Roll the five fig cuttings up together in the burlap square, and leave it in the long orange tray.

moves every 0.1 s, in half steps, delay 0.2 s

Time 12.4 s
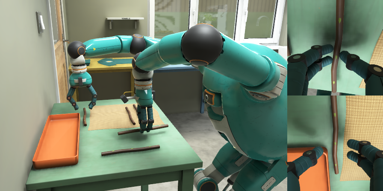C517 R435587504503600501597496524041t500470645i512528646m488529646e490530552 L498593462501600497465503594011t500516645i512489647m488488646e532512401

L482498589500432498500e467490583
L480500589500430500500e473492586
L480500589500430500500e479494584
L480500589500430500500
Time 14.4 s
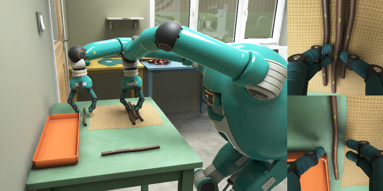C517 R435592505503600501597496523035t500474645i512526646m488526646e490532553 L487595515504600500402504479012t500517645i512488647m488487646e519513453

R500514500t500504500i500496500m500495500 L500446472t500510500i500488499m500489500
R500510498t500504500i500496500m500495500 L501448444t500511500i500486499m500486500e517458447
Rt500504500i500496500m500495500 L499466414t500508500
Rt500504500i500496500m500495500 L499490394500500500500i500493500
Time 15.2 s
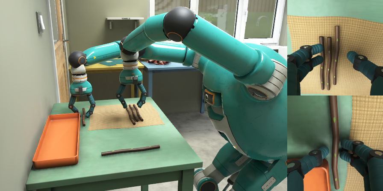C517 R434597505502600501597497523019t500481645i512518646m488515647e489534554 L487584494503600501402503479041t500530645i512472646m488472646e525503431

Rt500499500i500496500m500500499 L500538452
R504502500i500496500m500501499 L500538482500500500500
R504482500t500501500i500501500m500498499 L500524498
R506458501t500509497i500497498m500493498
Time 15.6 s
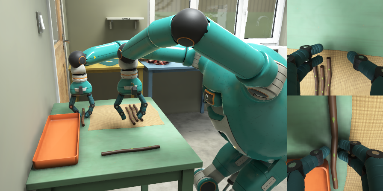C517 R434597505502600501597498523014t500482646i512514646m488512647e489534554 L487588474504600501402504479041t500530645i512471647m488471646e527505417

R526438504500502500500t500514495i500492496m500489496
R549440510t500516493i500489495m500487495
R555462513500502498500t500499502i500500502m500500502
R547486510500504498500t500497504i500502503m500502503
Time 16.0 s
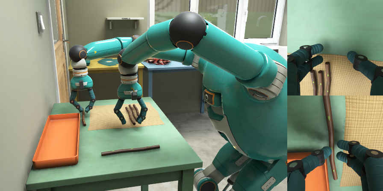C517 R437590506503600501597497523004t500488643i512510645m488507645e490530556 L487592473504600501402504479041t500530645i512471647m488471646e527507417

R528500504i500502503m500501503
Rt500501502i500497501
Rt500504500
R500500500500500500500t500502500i500499500m500502500
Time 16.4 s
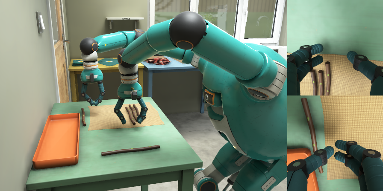C517 R446585508503600501598497521000t500490645i512508646m488506646e492525565 L487592473504600501402504479041t500530645i512471647m488471646e527507417

R496502500t500491500i500511500m500513500 L494508503
R490504499t500488500i500513500m500514500 L485520509
R484510497500498500500 L481528512
R480512496500496500500 L483528517
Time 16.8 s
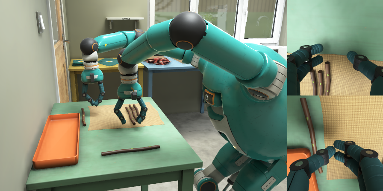C517 R446585508503600501598497521000t500491645i512507646m488507646e492525565 L486592474503600501402503479041t500530645i512471647m488471646e526507417

R474512496500496500500 L489520517
R470514495500496500500 L494510518
R470516493500496500500 L496502520
R470516493500496500500 L496500520
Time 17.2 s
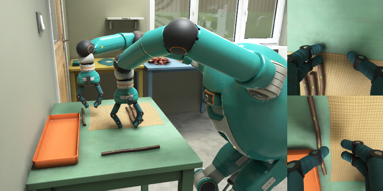C517 R442587507503600501597497523020t500481645i512518647m488518647e491527562 L483598477504600501402504479041t500530645i512471647m488471646e523511421

R472518496 L496500520
R478522496500498500500 L496500520
R486522497 L494500518
R494522499 L496500518
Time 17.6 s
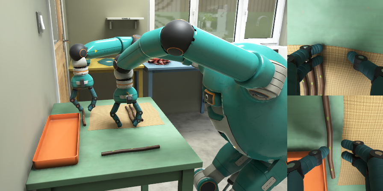C517 R436591506504600501597496525021t500480645i512518647m488518647e490531554 L482598481504600501402504479041t500530645i512471647m488471646e522512425

R498520500 L499500514
R500518500
R500516500 L501490490
R500516500 L504476474
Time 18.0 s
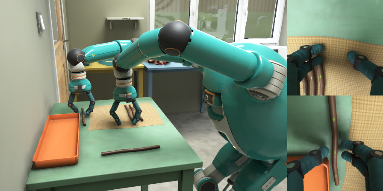C517 R434595506504600501597496526021t500480645i512518647m488518647e489534552 L481598484504600501402504479041t500530645i512471647m488471646e520512428

R500510500 L507466466
R502510500500498500500 L507466466
Rt500499501 L504476476
hold
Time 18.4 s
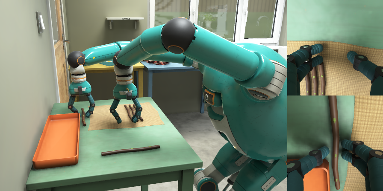C517 R434597506503600501597497526020t500481645i512518647m488518647e489535552 L482594480503600501402503479041t500530645i512471647m488471646e523510424

hold
hold
Rt500498502
R502508500t500503501i500495500m500495500 L500500498500502500500
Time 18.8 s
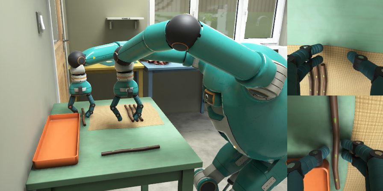C517 R433597506502600501596497526020t500482645i512518647m488518647e489535553 L483591477503600501402504479041t500530645i512471647m488471646e524508421

L501500486500512500500
R502506500t500505500i500495500m500495500 L500498474500526500500
Rt500505500i500495500m500495500 L501498460500540500500
Rt500501500i500498500m500495500 L506500448500550500500e516502457
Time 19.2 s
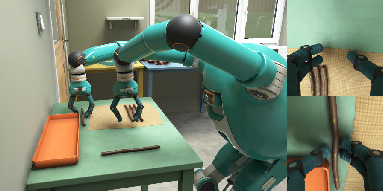C517 R433597506502600500596498526015t500483646i512515647m488515647e489535553 L483591475503600500401503485041t500530645i512471647m488471646e525508420

Rt500505498i500496498m500497498 L507500440500556500500e520502452
Rt500511495i500492496m500493496 L507500436500560500500e522506450
Rt500517492i500489495m500489495 L506500434500562500500
R502500500t500517493i500489496 L507498436500562500500
